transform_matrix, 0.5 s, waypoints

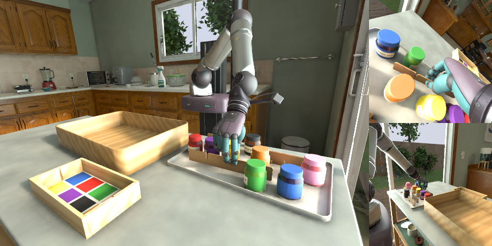R 542 373 45, 7 0 -100, 100 0 7, 0, tips 15 39 124, 24 52 125, 6 54 125, -10 40 64, -21 39 58. Base. Camera 1013 546 298, -78 -56 -27, -57 82 -5
matrix: -0.001 0.998 0.068 0.542 1.000 0.001 -0.003 0.373 -0.003 0.068 -0.998 0.045; gripper: 0.000; thumb: 0.015 0.039 0.124; index: 0.024 0.052 0.125; middle: 0.006 0.054 0.125; ring: -0.010 0.040 0.064; little: -0.021 0.039 0.058
base: 0.000 0.000 0.000

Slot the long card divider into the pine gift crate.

matrix: -0.001 0.998 0.068 0.573 1.000 0.002 -0.003 0.346 -0.003 0.068 -0.998 0.136; thumb: 0.017 0.056 0.117; index: 0.022 0.044 0.121; middle: 0.005 0.046 0.121; ring: -0.010 0.040 0.060; little: -0.020 0.040 0.054
